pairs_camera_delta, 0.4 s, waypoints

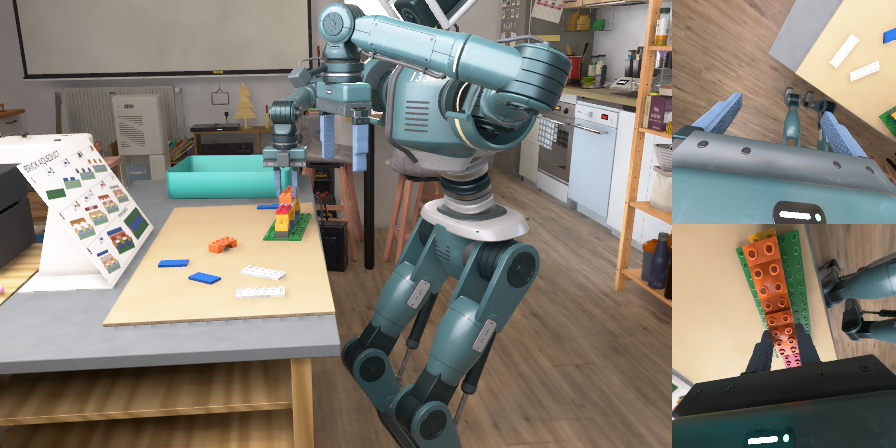R -128 -81 1609, 2 96 28, 100 1 -9, 31. L 12 -110 1009, 1 96 29, -42 -26 87, 110. Base. Camera 487, -2 -96 -29

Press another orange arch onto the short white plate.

R: position x=-2 y=+3 z=+3 grip=-31
